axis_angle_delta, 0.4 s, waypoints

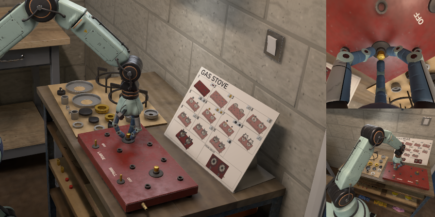R 474 -250 79, 0 0 -100, -29 96 0, 26, tips 0 -20 147, 18 11 147, -18 10 147. Base. Camera -149 -1677 988, 42 79 -46, 90 -44 7

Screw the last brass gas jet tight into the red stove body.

position: 0.0 0.0 0.0; rotation: -0.48 -0.23 -0.84 0.7; gripper: 1.5; thumb: 0.0 0.5 0.0; index: -0.5 -0.3 0.0; middle: 0.5 -0.3 0.0
base: 0.0 0.0 0.0
